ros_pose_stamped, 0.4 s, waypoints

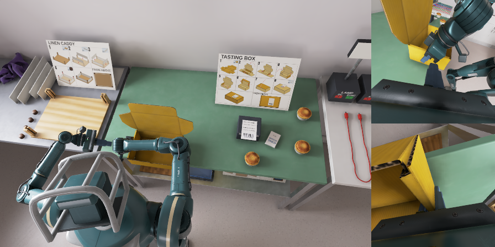R 440 122 32, 43 0 -90, 1 100 0, 9. L 391 225 122, 14 -90 -42, -99 -16 -1, 0. Base. Camera -50 -359 1220, 48 16 -86, 17 -98 -9
right_pose: {position: {x: 0.4403, y: 0.1217, z: 0.0316}, orientation: {x: 0.004, y: 0.975, z: -0.001, w: 0.220}}
right_gripper: {position: 0.0087}
left_pose: {position: {x: 0.3908, y: 0.2255, z: 0.1220}, orientation: {x: 0.638, y: -0.548, z: 0.413, w: 0.349}}
left_gripper: {position: 0.0000}
base: {forward: 0.0000, left: 0.0000, turn_left: 0.000}

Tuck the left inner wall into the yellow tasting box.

right_pose: {position: {x: 0.4409, y: 0.1210, z: 0.0190}, orientation: {x: 0.008, y: 0.976, z: 0.000, w: 0.219}}
right_gripper: {position: 0.0084}
left_pose: {position: {x: 0.3906, y: 0.2251, z: 0.1219}, orientation: {x: 0.638, y: -0.548, z: 0.412, w: 0.349}}
left_gripper: {position: 0.0004}
base: {forward: -0.0004, left: -0.0006, turn_left: -0.001}
